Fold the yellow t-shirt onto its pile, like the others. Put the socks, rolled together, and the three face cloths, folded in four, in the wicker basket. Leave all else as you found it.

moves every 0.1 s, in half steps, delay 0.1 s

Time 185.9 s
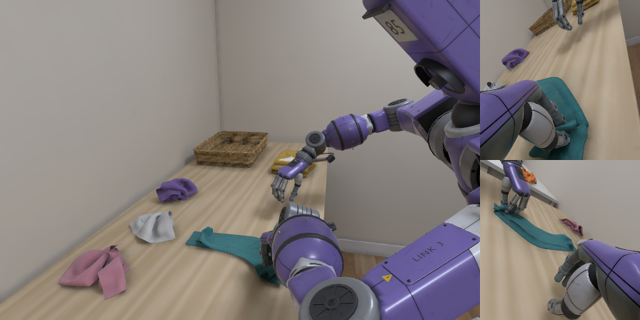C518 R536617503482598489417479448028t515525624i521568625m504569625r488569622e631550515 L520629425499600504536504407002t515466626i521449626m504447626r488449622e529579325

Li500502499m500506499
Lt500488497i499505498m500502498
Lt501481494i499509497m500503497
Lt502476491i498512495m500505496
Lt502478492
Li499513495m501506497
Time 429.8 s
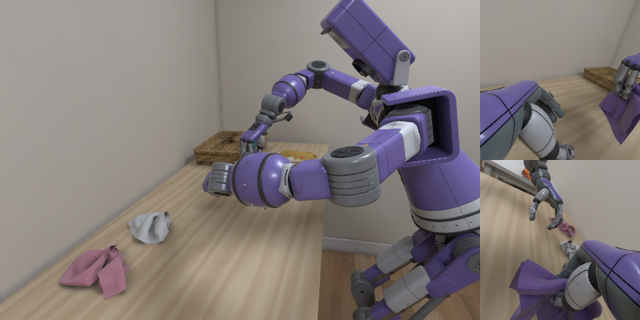C518 R508589523494600496422493438001t514534625i522550625m505551625r487549623e578520592 L488595473540567563579510439045t515483625i521423625m504423625r487423622e548553386

R494460503498534504500e509484500 L501490510512500486500
R492456502498532504500e507478495 L500488509511498488500
R492454502498532504500e508476493 L500492512512500486500e498518508
R494456503499532506500e505486496 L500490512512500486500e495522509
R494456503499532506500e503496499 L499492511512500486500e498518508
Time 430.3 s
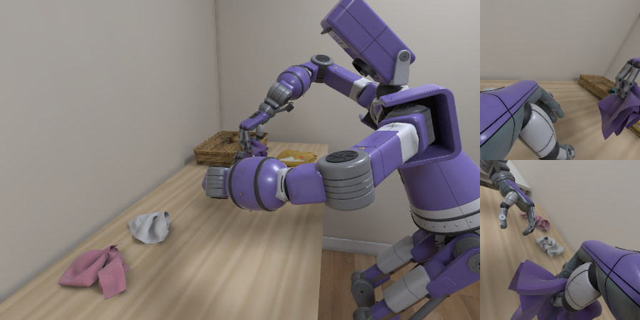C518 R506578524490599496408489463001t514534625i522550625m505551625r487549623e580514591 L489593476548554569580507440045t515483625i521423625m504423625r487423622e546556388

R494456503499532506500 L499490511512498486500e496516507
R495456502499532506500 L500492512512498486500e499518506
R496458500500532509500 L501492510512500486500e498518508
R495460502500530509500e493486487 L501490510511500488500e496516507
R494460503500530509500e490498490 L500490512511500488500e498516508
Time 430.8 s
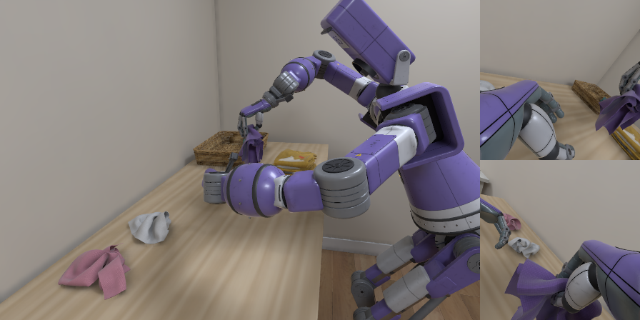C518 R504567525482598499402482491001t514534625i522550625m505551625r487549623e581510589 L489590479553540575581503441045t515483625i521423625m504423625r487423622e545561390

R494460503500532509500e488494484 L500492512511500488500e498518508
R495460502501530510500e487490482 L500494512512500486500e498518508
R497468501501524507500e488494484 L501494507508498489500e499516506
R498478499500518504500e488500489 L501494507507498492500
R497488501500510504500
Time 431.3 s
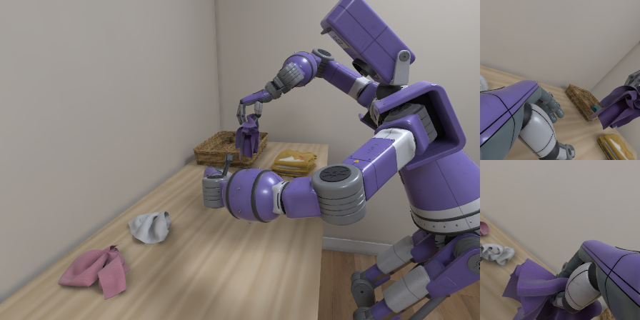C518 R503557526475597504404475515001t513534625i522550625m505551625r487549623e578508585 L489587481556528578581500442045t515483625i521423625m504423625r487423622e545565392

hold
hold
hold
hold
hold
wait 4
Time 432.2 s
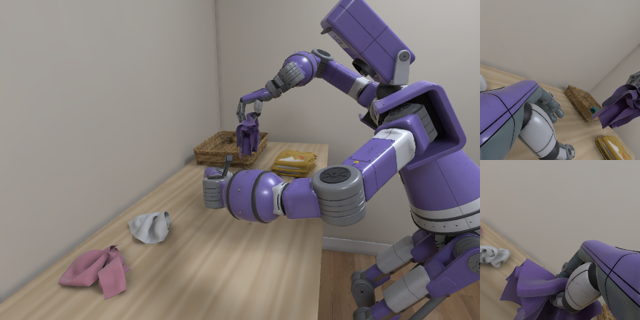C518 R502556526474596505405473518001t513534625i522550625m505551625r487549623e577509584 L489587482556526579581500442045t515483625i521423625m504423625r487423622e545565393

L502498501503494499500
L505494503505488498500e518510485
L509492505509480496500
L510490508512474495500e535518474
L509488512514470496500e539522474
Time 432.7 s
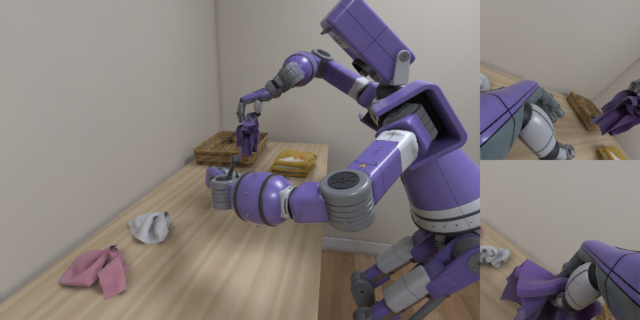C518 R502556526474596505405474518001t513534625i522550625m505551625r487549623e577509584 L490585483548521585587501451045t515483625i521423625m504423625r487423622e548567390

L510488515513470498500e538522477
L513488518514470496500e536524481
L514488519512470495500e530524487
L514490524512470495500e526528494
L516488529514470496500
